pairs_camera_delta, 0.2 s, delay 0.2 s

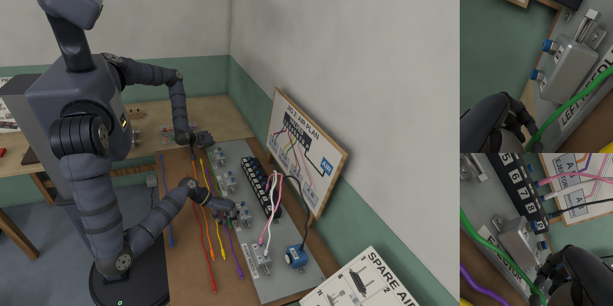R 1 271 934, 27 94 21, 95 -29 9, 1, tips 18 34 106, 19 56 108, 7 45 64, -10 42 57, -22 42 52. L -123 -36 1320, -3 29 96, -94 33 -12, 0, tips 17 -35 106, 19 -56 108, 6 -43 66, -10 -41 59, -21 -40 54. Base. Camera 843, 4 -78 -63

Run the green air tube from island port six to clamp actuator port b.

R: position x=-2 y=-18 z=+0 rotation rx=+16.0 ry=-1.5 rz=+4.1 grip=-1 thumb thumb_x=+1 thumb_y=+9 thumb_z=-5 index index_x=+1 index_y=-9 index_z=-6 middle middle_x=+0 middle_y=+0 middle_z=-1 ring ring_x=+0 ring_y=+0 ring_z=-1 little little_x=+1 little_y=+0 little_z=+0 | L: position x=+16 y=-11 z=-36 rotation rx=-15.8 ry=+3.2 rz=-3.5 thumb thumb_x=+2 thumb_y=-8 thumb_z=-4 index index_x=+2 index_y=+9 index_z=-5 middle middle_x=+0 middle_y=+0 middle_z=-3 ring ring_x=+0 ring_y=-1 ring_z=-2 little little_x=+0 little_y=-1 little_z=-2 | base forward=+0 left=+0 turn_left=+0.0
